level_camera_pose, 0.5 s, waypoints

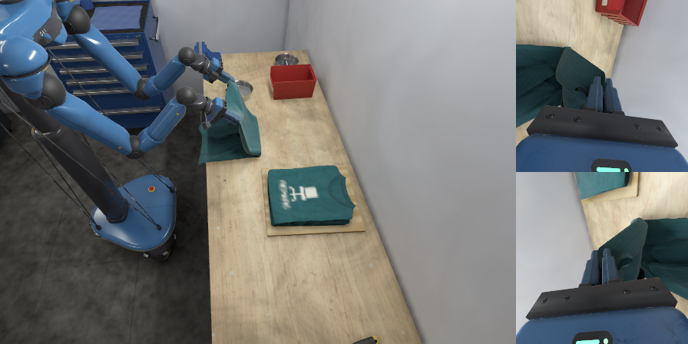R -70 850 874, 79 61 11, -60 80 -8, 9. L -103 849 1130, 79 61 11, 60 -79 8, 7. Base. Camera 1991, 2 81 58, 100 -3 0
R483713469579561511440580492009 L474712533579561511560421508007 B500500500

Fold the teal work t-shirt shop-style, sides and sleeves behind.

R473720467585552511448585493009 L465719531585552512551414507006
